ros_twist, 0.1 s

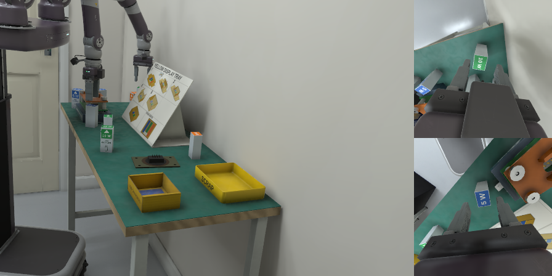R 240 118 935, 0 0 -100, 12 99 0, 55. L 376 574 935, 1 1 -100, 100 0 1, 54. Base. Camera 706 -1630 1367, 2 95 -31, 99 2 10

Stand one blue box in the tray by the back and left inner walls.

right_twist: {linear: {x: 0.000, y: 0.002, z: -0.090}, angular: {x: 0.00, y: 0.00, z: 0.00}}
right_gripper: {position: 0.052}
left_twist: {linear: {x: -0.025, y: -0.031, z: -0.100}, angular: {x: 0.00, y: 0.00, z: 0.00}}
left_gripper: {position: 0.051}
cmd_vel: {linear: {x: 0.000, y: 0.000}, angular: {z: 0.00}}
